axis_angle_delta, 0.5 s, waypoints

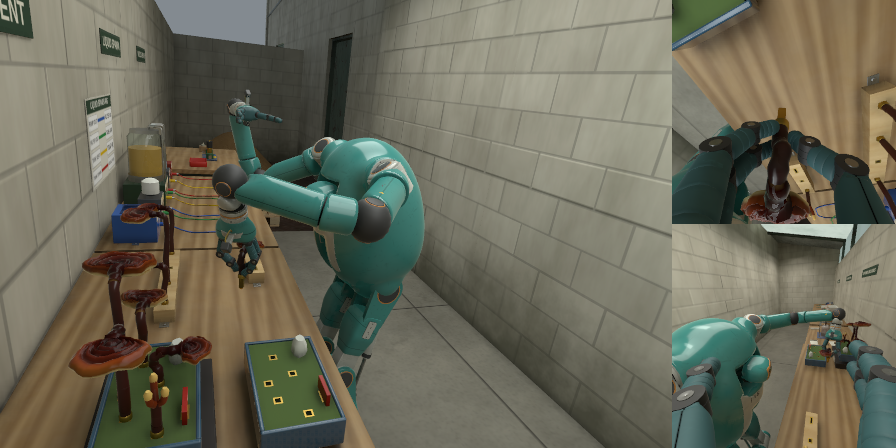R 302 -248 489, -18 98 -7, 98 18 2, 126, tips 0 -75 146, 12 74 147, -12 74 147. L 463 314 190, -16 -26 -95, 87 -48 -1, 6, tips 0 11 145, 12 -13 146, -12 -11 146. Base. Camera 634 1211 616, -40 -86 -31, -92 39 10

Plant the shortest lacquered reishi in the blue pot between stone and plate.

right position: 0.0 0.0 0.0
left position: -2.4 11.6 -1.6; rotation: 0.03 0.01 -1.00 34.5; gripper: 0.0; thumb: 0.0 -1.0 -0.4; index: 0.0 1.0 -0.4; middle: 0.0 0.9 -0.4
base: 0.0 0.0 0.0
